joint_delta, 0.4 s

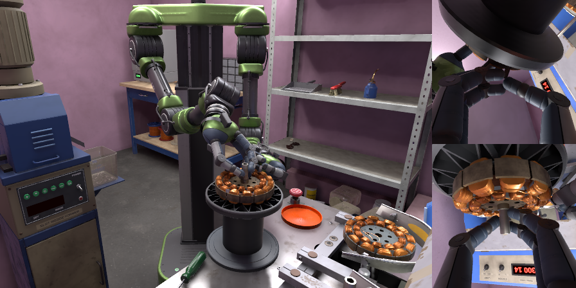R joints -29 45 76 -39 -71 -79, 795 116 202, 65 44 -61, -56 83 0, 7, tips 0 -13 146, 12 13 147, -12 9 146. L joints -4 9 95 -70 -20 7, 743 165 192, 84 -36 41, 50 81 -31, 0, tips 0 7 129, 12 -8 131, -12 -4 129. Torso joints 596. Camera 1413 37 480, -94 3 -33, 3 100 0

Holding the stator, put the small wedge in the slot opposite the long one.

R500499502500500500493t500510496i500491497m500495498 L522506558878456053500t500497498i500503500m500500500
